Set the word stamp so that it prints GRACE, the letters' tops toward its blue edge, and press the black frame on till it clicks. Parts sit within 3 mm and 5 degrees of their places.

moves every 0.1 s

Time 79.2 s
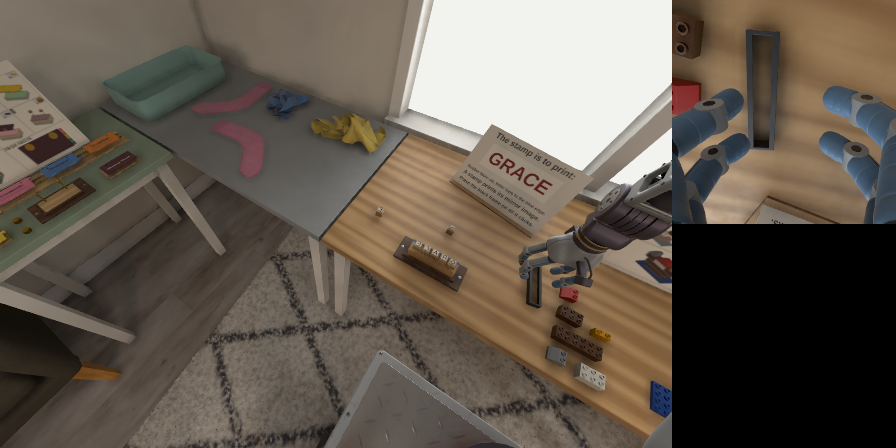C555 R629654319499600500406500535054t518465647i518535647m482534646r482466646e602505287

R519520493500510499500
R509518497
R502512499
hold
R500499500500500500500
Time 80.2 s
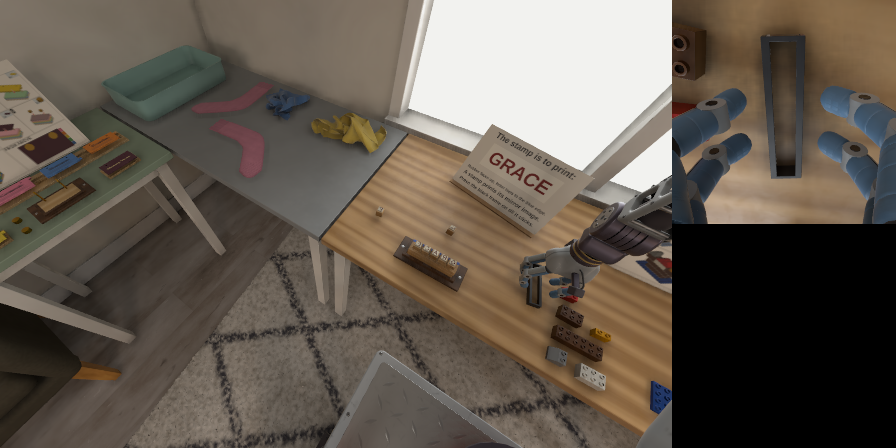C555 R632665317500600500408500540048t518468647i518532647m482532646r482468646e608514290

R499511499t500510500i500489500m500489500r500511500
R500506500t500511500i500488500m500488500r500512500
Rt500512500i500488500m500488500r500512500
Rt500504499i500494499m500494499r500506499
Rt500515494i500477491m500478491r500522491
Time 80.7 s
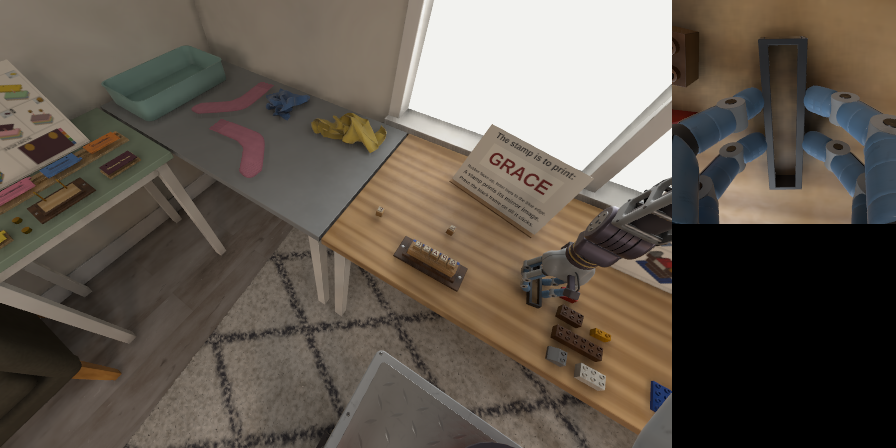C555 R632667318500600500408500540026t518479647i518521647m482521647r482479647e609516291

Rt500528485i500459476m500460477r500540477
Rt500536479i500452466m500452467r500548467
Rt500535479
R500498500
R499490500r500546468
R498481500500499500500
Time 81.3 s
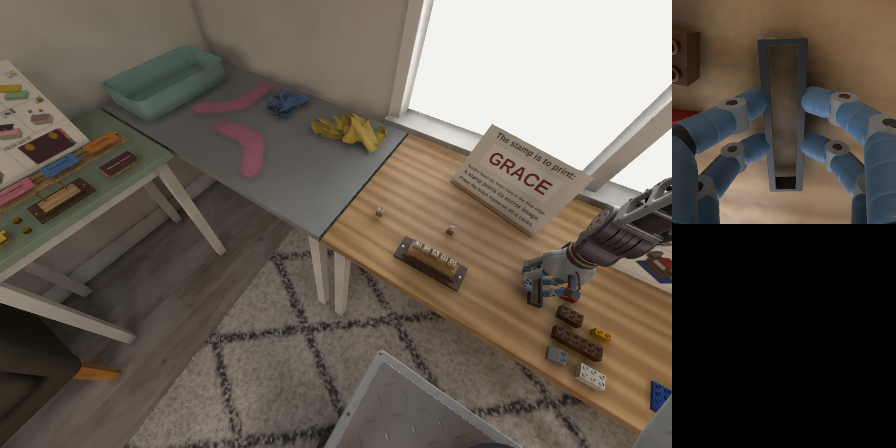C555 R632665317500600500408500540022t518482645i518519646m482519646r482481645e608515290

R489472503500493500500
R478468506500486500500
R461471511500476500500
R448478514500468500500
R440487516500463500500
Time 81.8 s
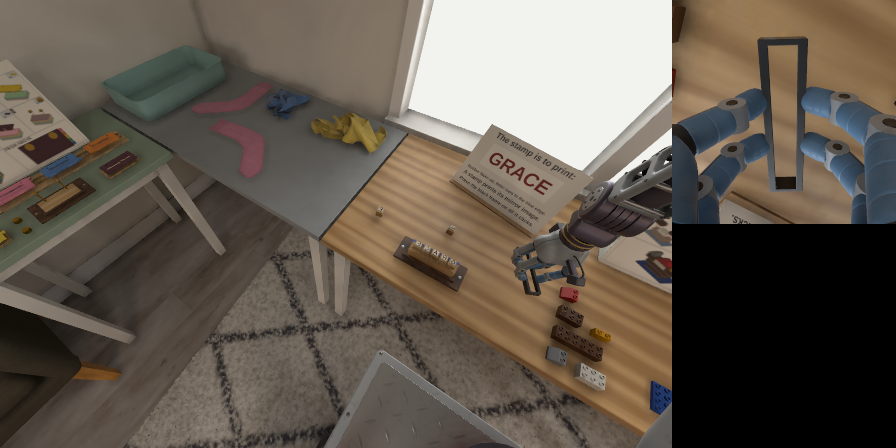C555 R621653321500600500401500516022t518482645i518519646m482519646r482481645e595503290

R438493516500462500500
R437498517499461500500
R438499517500461500500
R441501516500463501500
R445501514500466501500
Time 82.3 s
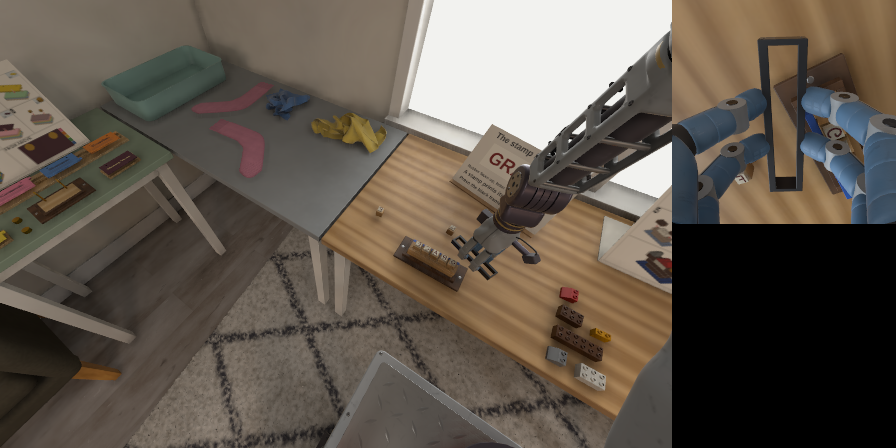C555 R586650330501600500417501445022t518482645i518519646m482519646r482481645e574499297

R453501512500471501500
R462501510500477501500
R475503507500485501500
R484504504500491500500
R493503502500496500500
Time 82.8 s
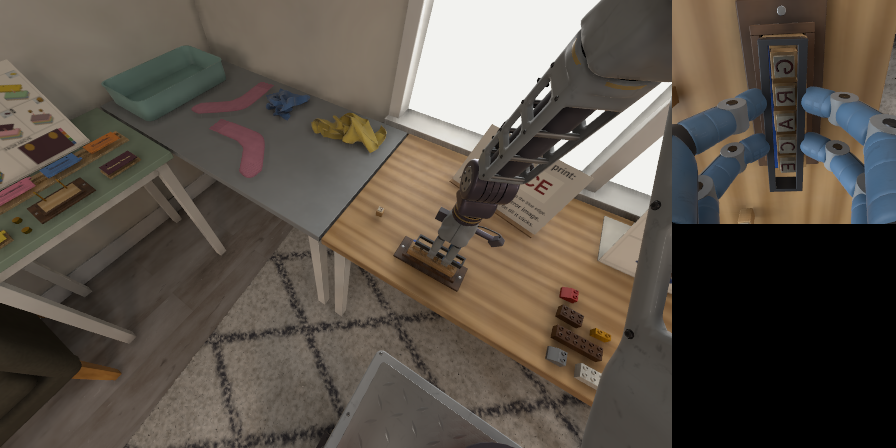C555 R569651335500600500442500418022t518482645i518519646m482519646r482481645e562500301

hold
hold
hold
hold
hold
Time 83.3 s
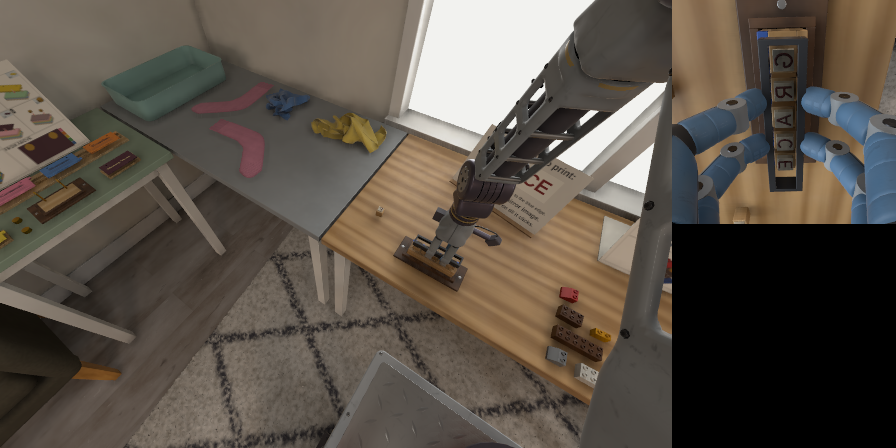C555 R568651335500600500443500418022t518482645i518519646m482519646r482481645e562501301

R500501500498500502500
R500503501494500504500
R501505502493500505500
R500505502
R500505500
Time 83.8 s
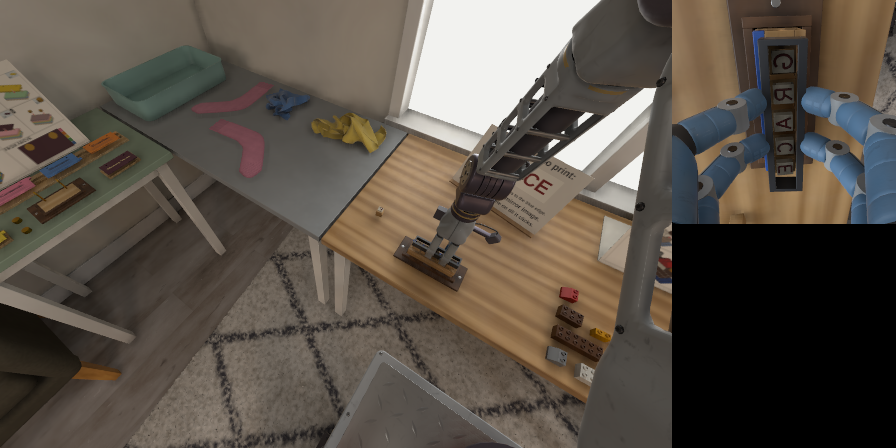C555 R568653336495600493443491418022t518482645i518519646m482519646r482481645e564504303

R500505500
R500506500
R500500500t500533481m500453467
hold
hold
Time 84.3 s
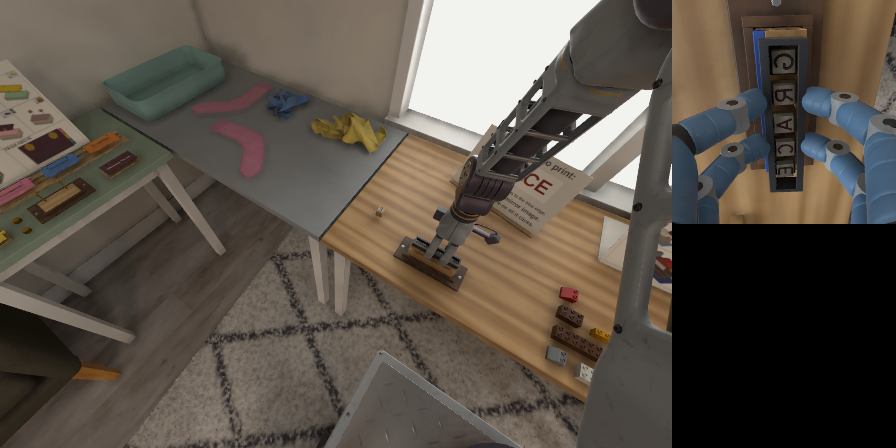C555 R568654336495600493443491418022t518482645i518520646m482520646r482482645e564504303

hold
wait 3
R500498499
R500497499
hold
hold
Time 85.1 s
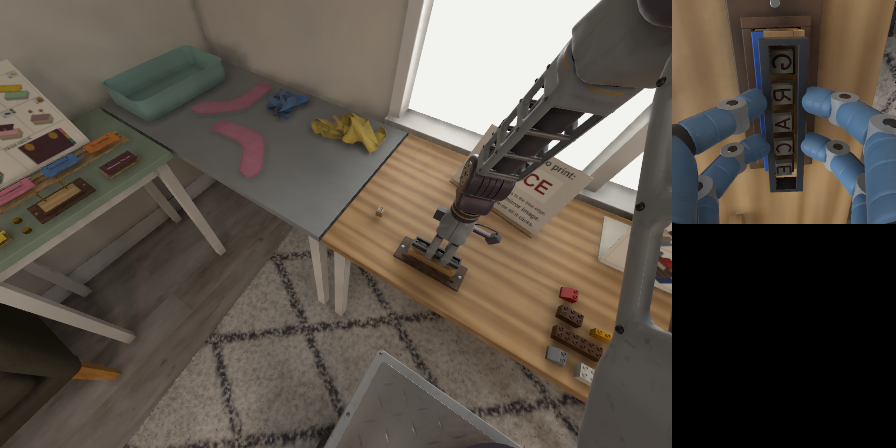C555 R568653335495600493443491418022t518482645i518520646m482520646r482482645e564504303

R500503500
R500505500
R500506500
R500500500t500532482i500452466m500452466r500545470
hold
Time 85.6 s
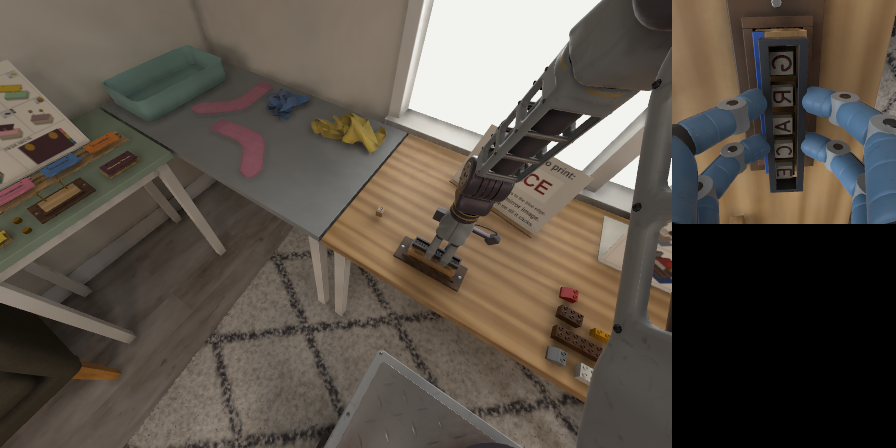C555 R568654336495600493443492418022t518482645i518520646m482520646r482482645e564504303

hold
hold
hold
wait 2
R500499500
R501498500
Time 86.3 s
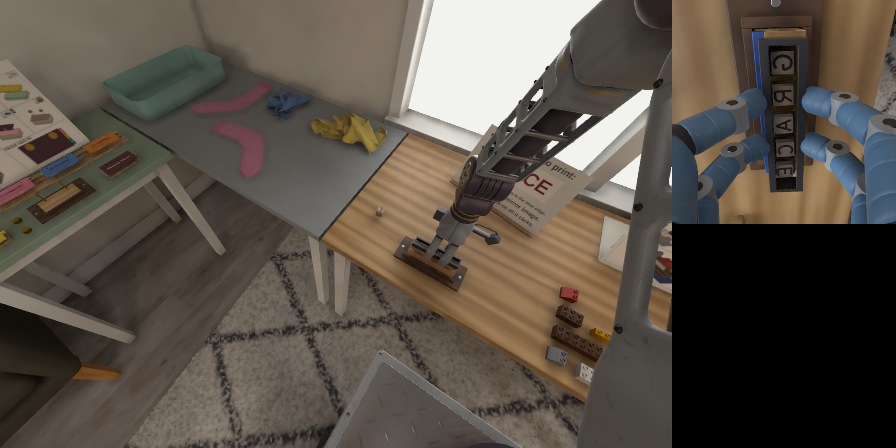C555 R568653336495600493443491418022t518482645i518520646m482519646r482482645e564504303

hold
R500500500
R500503501
R500505500
R500506500
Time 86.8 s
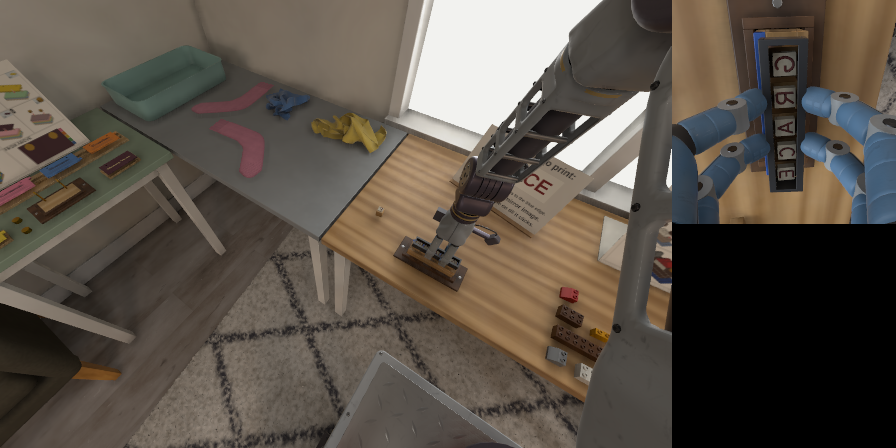C555 R568655336495600493443491418022t518482645i518520646m482519646r482482645e564505304

R500506500
hold
R500501500
hold
hold
R500504500
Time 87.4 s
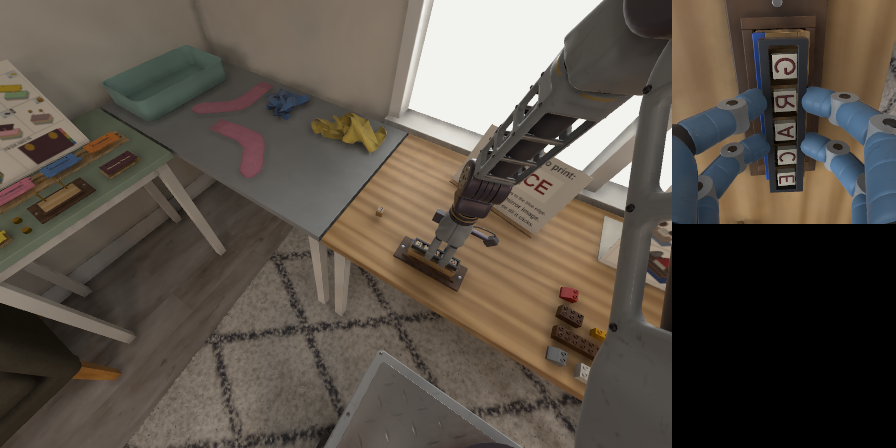C555 R568656336495600493443491418022t518482645i518520646m482519646r482482645e564506305

R500507500
R500510500
R500512500
R500515500t500533480i500452467m500453468r500545470
R500518499
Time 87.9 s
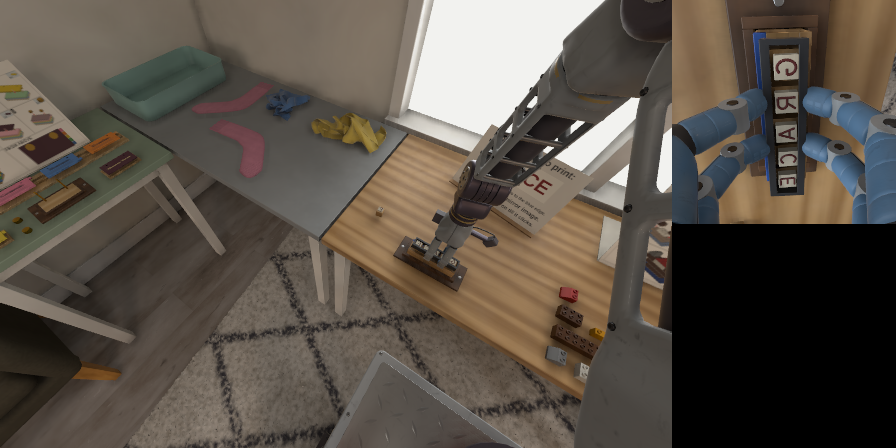C555 R568657336495600494444492418022t518483644i518520646m482520645r482483644e565507305

R500518499
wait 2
R499520498
R499522498
R499522498t500531483i500451468m500452470r500543473
R499522498
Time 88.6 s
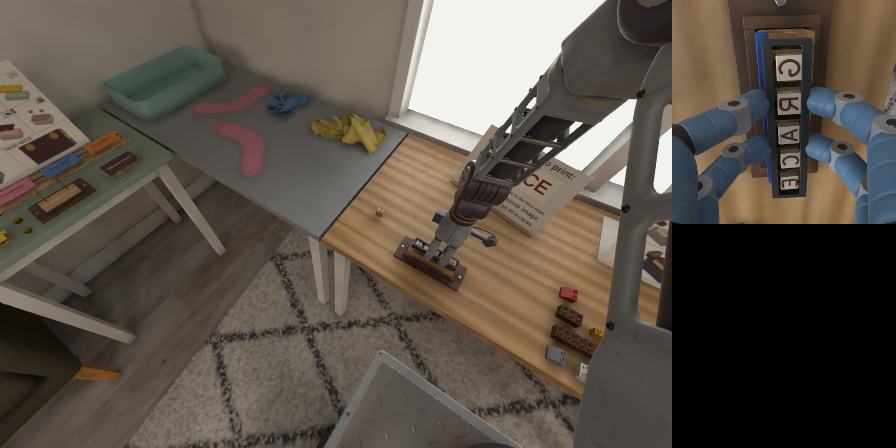C555 R569657337494600493444491418022t518484643i518522645m482522644r482484642e565507306

hold
R499522498
hold
hold
R499524498
R499526498
R499527498
hold
R500501501500500500500
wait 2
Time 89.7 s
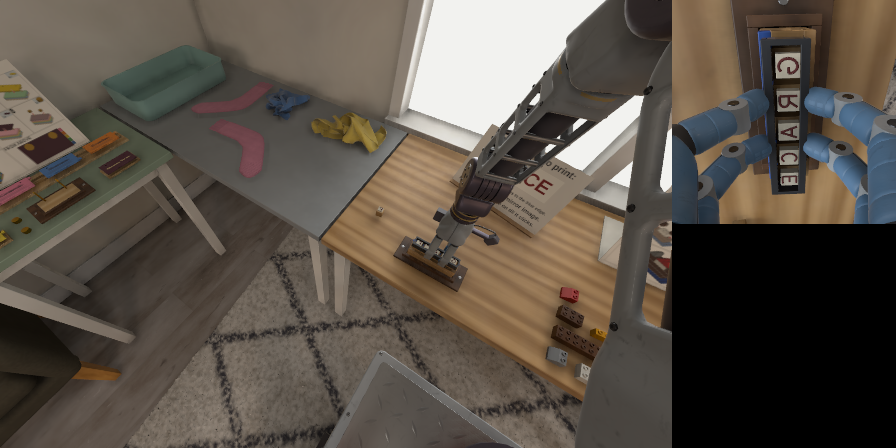C555 R569656336494600493444491418022t518483644i518521645m482521645r482483644e565507305

Rt500532481i500452469r500544470
hold
hold
R500503500
R500504500
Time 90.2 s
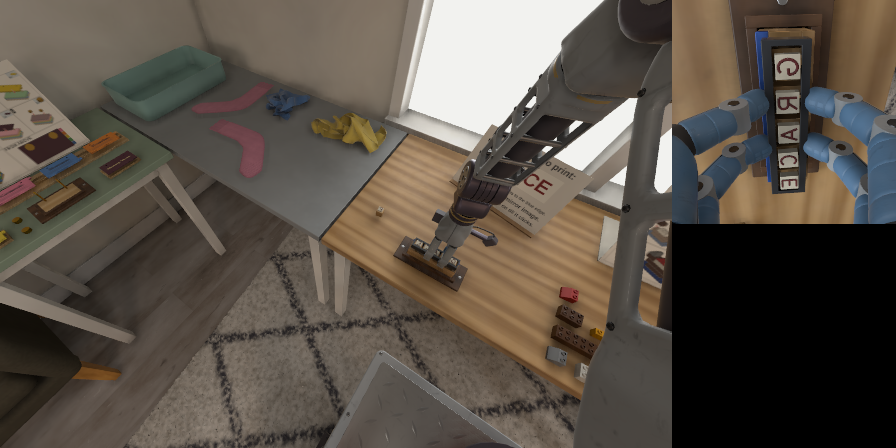C555 R569657337495600493444492418022t518484644i518521645m482521645r482484644e565507305

R500502500
R501498500
R501497500
hold
R500499501
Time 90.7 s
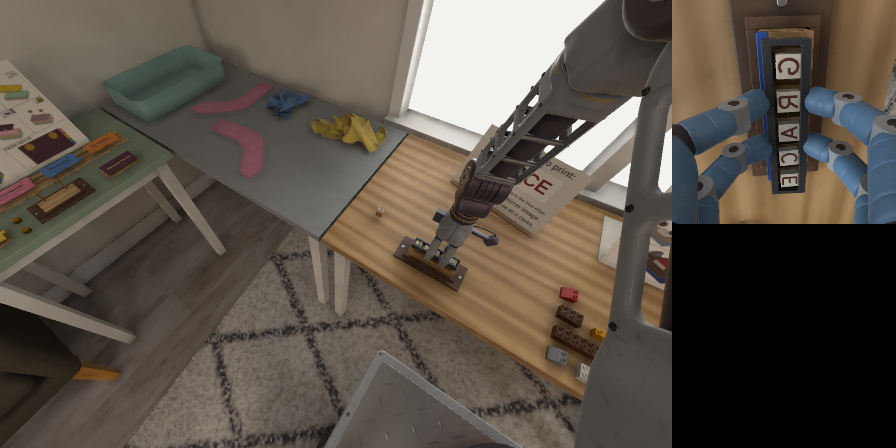C555 R569656336494600493444491418022t518484644i518521645m482521645r482484644e565506305

hold
hold
hold
R500501500t500517492i500472488m500472488r500525488
Rt500499500i500499500m500499500r500501500
Ri500500501m500500501r500500501
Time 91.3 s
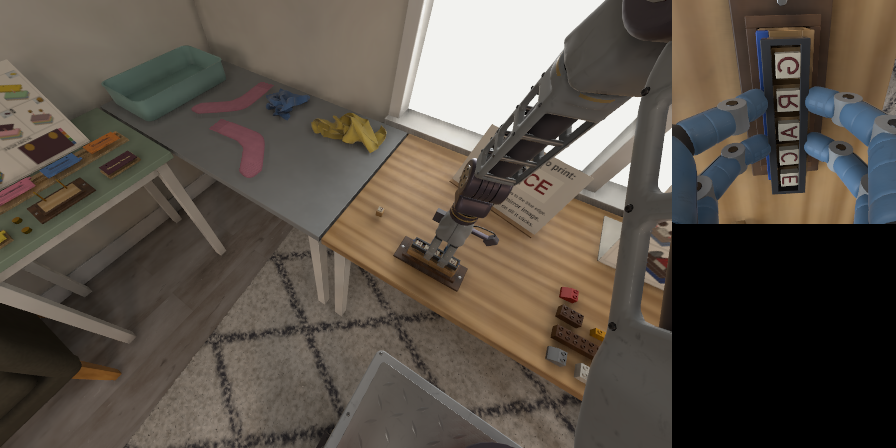C555 R569656336494600493444491418025t518482644i518523646m482523646r482482644e565506305

Ri500501500m500501500
Rt500500499r500500499
Ri500500499m500500499r500500499
R500501499502500498500t500497500i500502499m500502499r500497499
R499500498504500497500t500497500r500497500
R498499498504500496500r500497500
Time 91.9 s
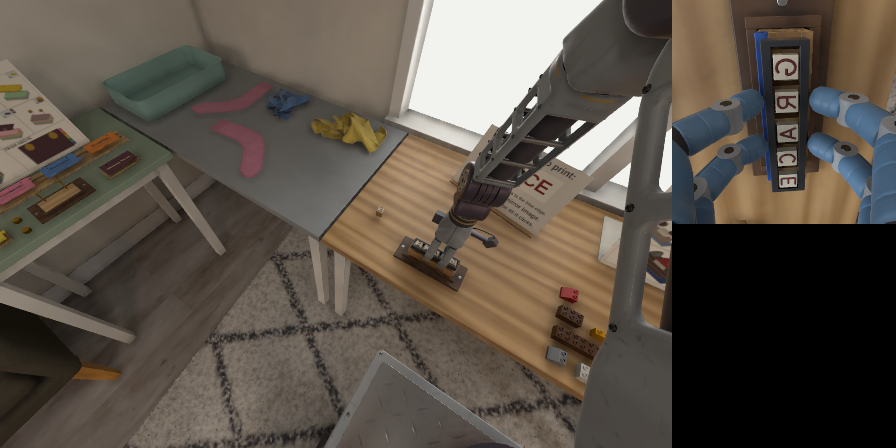C555 R568656336497600497443496418031t518479644i518526645m482526645r482479644e564506305

R499499498504500496500t500497501i500501500m500501500r500496501
R499499498t500496502i500501501m500501501r500495502
Rt500496502i500501501m500501501r500495502
Rt500496501i500501501m500501501
Rt500497501m500501501r500498501
Rt500500501i500499501m500499501r500500501
R500501500t500505500i500495500m500496500r500504500
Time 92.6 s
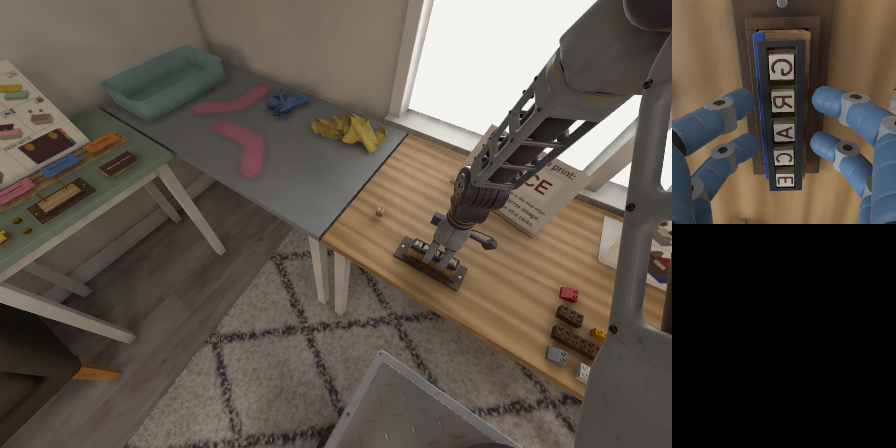C555 R568656335500600499443499418039t518473646i518527646m482528646r482473646e562504304

Rt500509500i500492500m500492500r500508500
Rt500511500i500490500m500490500r500511500
Rt500503499i500494498m500494498r500506498
Rt500515494i500476490m500477491r500522491
Rt500528485i500459476m500460477r500539477
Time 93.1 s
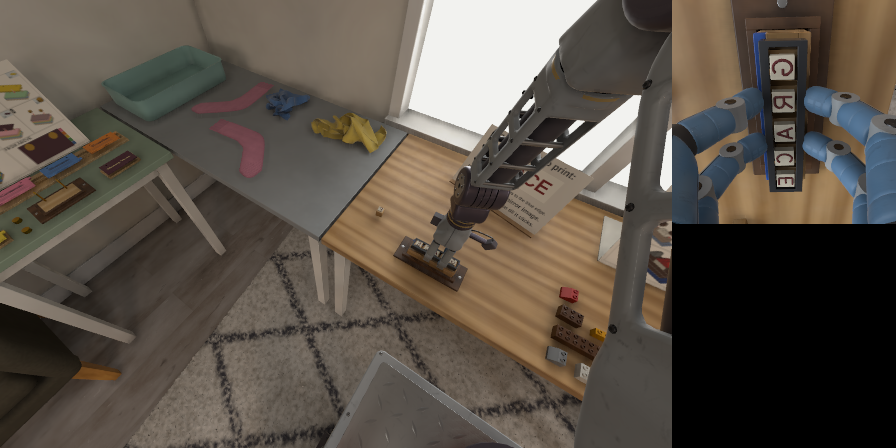C555 R568656336500600499443499418026t518480647i518521647m482521647r482480647e562504304

Rt500535479i500452467m500452468r500548467
Rm500454468
hold
Rr500546468
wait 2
R500501500
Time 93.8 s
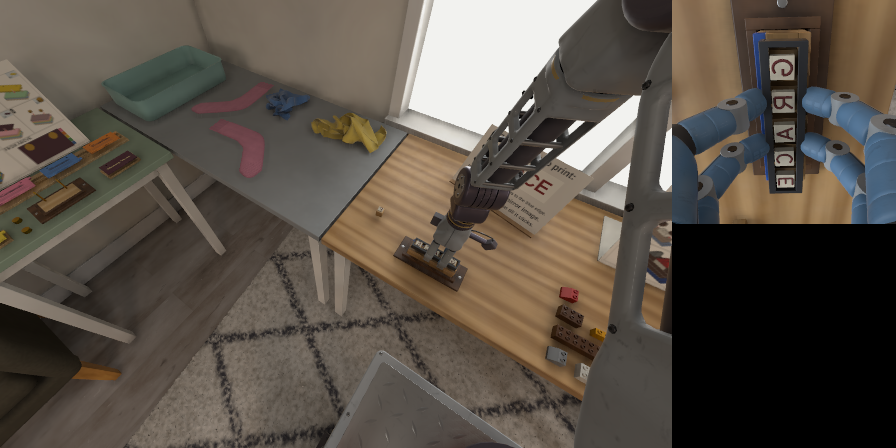C555 R568656335500600499443499418022t519482645i518520645m482519645r482481645e562505304

R500502500
R500504501
R500506500
R500508500
R500511500
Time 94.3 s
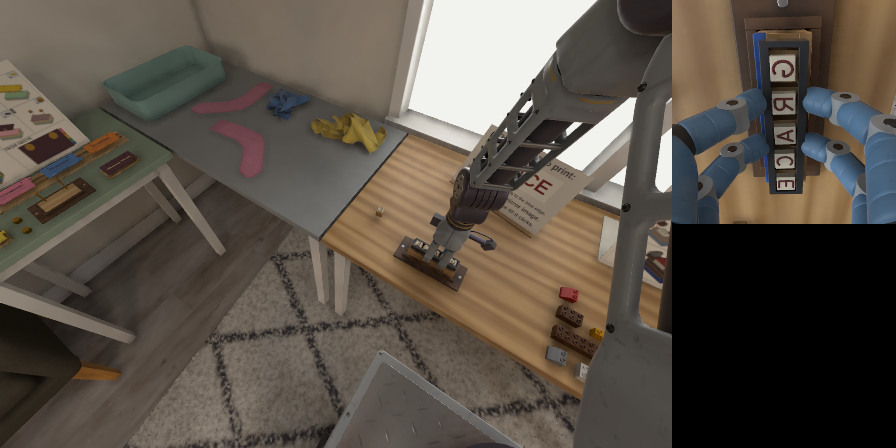C555 R568657336500600500443499418022t519482645i518520645m482519645r482482645e563505305

R500513500
R500514500
R500514500
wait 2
R500508499
R500502499
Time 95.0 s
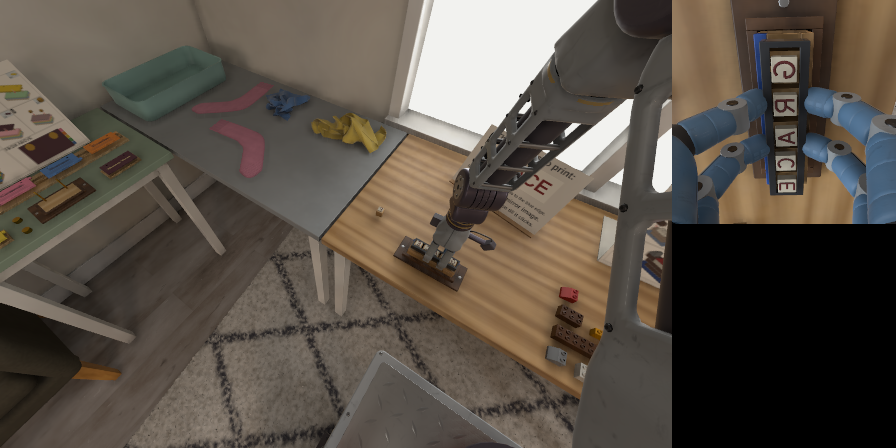C555 R568657336500600499443499418022t519483644i518520645m482520645r482482644e563506305

R500499500501500500500
R500496500
R500496500
R500497500
hold
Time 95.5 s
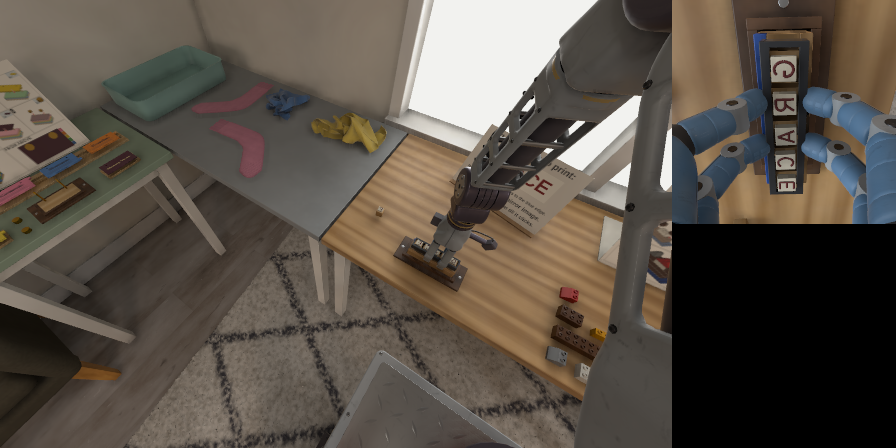C555 R568656336500600500443500418022t519482644i518520645m482520645r482482645e563504304

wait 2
R500502500t500525487i500461479m500462479r500537479
R500505500t500509496i500485495m500486495r500514495
R500505500t500499500i500500501m500500501r500501500
Rr500501500
Ri500501500m500501500r500501500
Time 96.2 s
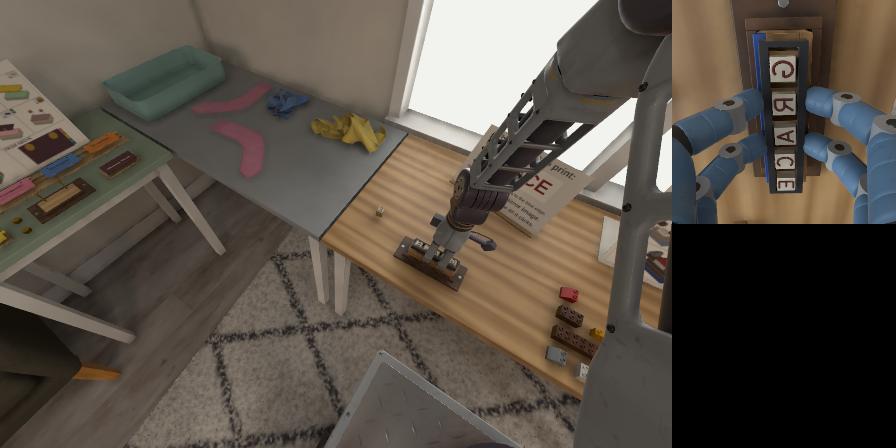C555 R568657336500600500443500418025t519480645i518521646m482521646r482480645e563505304

Rt500500499r500500499
Rt500498500i500502499m500502499r500498500
Rt500492501i500507500m500507500r500492500
R500497500t500486502i500513500m500513500r500486501
R500491500t500485502i500513501m500514501r500484501
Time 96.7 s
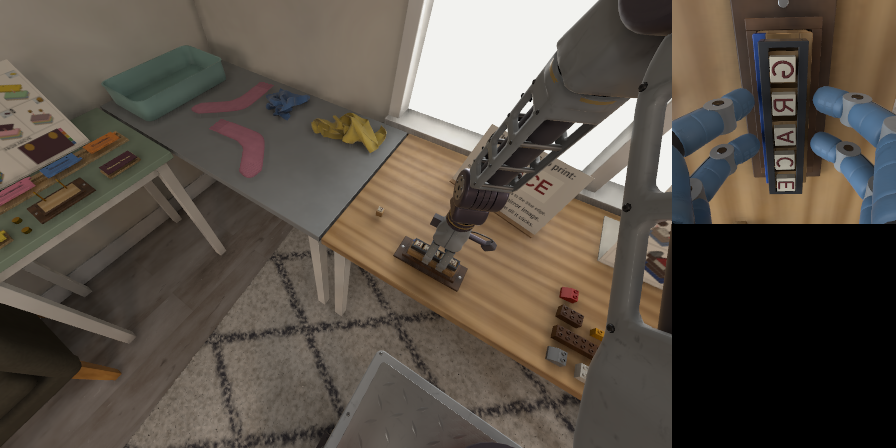C555 R568656336500600500443500418045t519470646i518531646m482530646r482470646e563505304

R500482500t500486501i500513501m500513501r500486501
R500475500t500492501
R500465500t500496500
R500460500
R500462500
